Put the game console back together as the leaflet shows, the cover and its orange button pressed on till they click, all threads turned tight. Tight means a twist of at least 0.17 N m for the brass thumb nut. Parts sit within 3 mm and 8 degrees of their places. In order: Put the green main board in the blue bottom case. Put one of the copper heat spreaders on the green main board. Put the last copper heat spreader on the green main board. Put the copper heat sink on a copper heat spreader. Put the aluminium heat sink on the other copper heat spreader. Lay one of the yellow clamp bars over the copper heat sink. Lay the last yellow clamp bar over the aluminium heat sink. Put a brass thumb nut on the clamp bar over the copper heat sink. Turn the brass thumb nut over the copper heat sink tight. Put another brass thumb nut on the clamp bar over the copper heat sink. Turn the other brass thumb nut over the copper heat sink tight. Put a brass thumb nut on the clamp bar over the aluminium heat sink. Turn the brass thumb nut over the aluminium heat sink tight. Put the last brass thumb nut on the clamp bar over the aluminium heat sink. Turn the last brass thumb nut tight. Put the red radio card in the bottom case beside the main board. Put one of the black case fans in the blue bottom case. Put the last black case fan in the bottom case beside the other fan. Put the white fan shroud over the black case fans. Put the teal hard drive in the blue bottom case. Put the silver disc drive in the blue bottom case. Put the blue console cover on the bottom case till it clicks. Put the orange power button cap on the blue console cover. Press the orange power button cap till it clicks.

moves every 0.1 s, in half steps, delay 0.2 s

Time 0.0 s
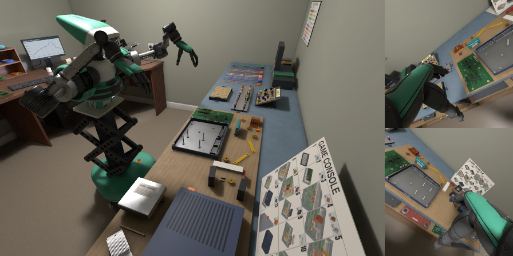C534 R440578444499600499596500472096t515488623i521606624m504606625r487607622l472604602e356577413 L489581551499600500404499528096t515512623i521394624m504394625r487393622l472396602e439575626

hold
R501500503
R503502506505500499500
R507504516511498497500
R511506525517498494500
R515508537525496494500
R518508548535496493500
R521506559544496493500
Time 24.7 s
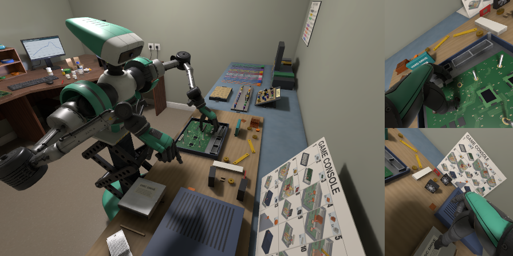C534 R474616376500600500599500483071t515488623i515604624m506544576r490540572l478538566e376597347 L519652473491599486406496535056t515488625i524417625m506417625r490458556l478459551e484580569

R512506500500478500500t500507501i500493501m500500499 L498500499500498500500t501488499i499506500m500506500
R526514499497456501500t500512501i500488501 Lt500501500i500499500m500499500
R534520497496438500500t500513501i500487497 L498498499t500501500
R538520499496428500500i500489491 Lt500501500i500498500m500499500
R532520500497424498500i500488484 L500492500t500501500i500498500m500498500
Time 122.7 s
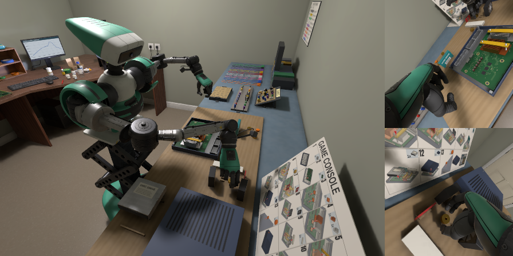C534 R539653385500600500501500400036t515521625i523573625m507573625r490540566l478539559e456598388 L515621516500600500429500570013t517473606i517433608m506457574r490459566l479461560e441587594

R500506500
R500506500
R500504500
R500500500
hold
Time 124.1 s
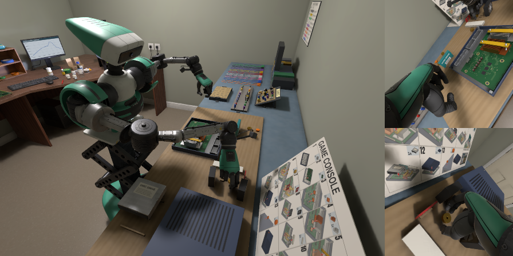C534 R538655386500600500501500400035t515522625i523572625m507572625r490540566l478539559e455599388 L515621516500600500429500570013t517473606i517433608m506457574r490459566l479461560e441587594

R500498500500498500500t500505500i500495500m500495500
Rt500505500i500495500m500495500
R500500500t500505500i500495500m500495500
Rt500501500i500499500m500499500
Rt500506498i500498499m500498499
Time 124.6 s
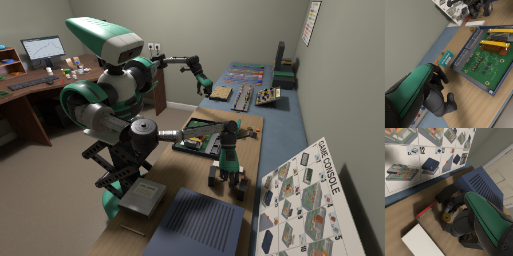C534 R538654386500600500502500400020t515529625i524564625m507564625r490540566l478539559e455599388 L515621516500600500429500570013t517473606i517433608m506457574r490459566l479461560e441587594

Rt501511496i499496498m499496497r500500497l501500498
R500496500t501514496i499494498m499494497
R500492500r500500497l501500497
R500482500r500500497
R499476502500496500500r500500497l500500498
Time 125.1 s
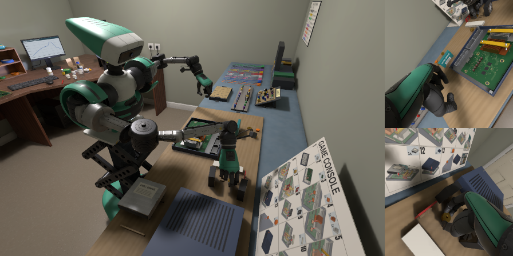C534 R538654386500600500502500400017t515531624i524563625m506563625r490540563l479539557e455599388 L515621516500600500429500570013t517473606i517433608m506457574r490459566l479461560e441587594

R497462501500480500500r500500497l500500498
R496452502500462500500
R494444506500448500500r500501497l500501498
R492444514500440500500
R487450522500438500500l500501498e462476443
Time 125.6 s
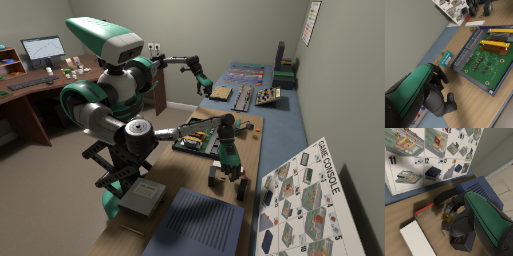C534 R538647386500600500515500401017t515531624i524563625m506563625r490540560l479540554e453596382 L515621516500600500429500570013t517473606i517433608m506457574r490459566l479461560e441587594

R483460529500438500500e461480449
R481470533502438501500r499501499l500501498e460486453
R479476536502438501500
R477484535500438500500
R479488536500438500500r500502499
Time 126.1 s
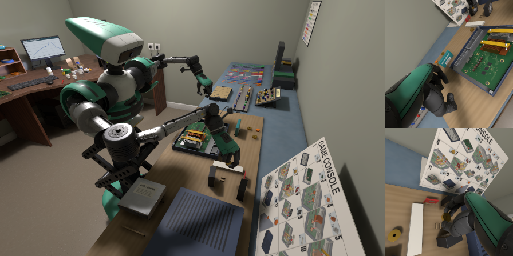C534 R534635393500600499569499428017t515531624i524563625m506563625r490541557l478541551e443591368 L515621516500600500429500570013t517473606i517433608m506457574r490459566l479461560e441586594

R479492536502438501500
R479494536502438501500
R479498536502438501500e469500477
R479500536502436501500e473500482
R480500534503436499500e477502484
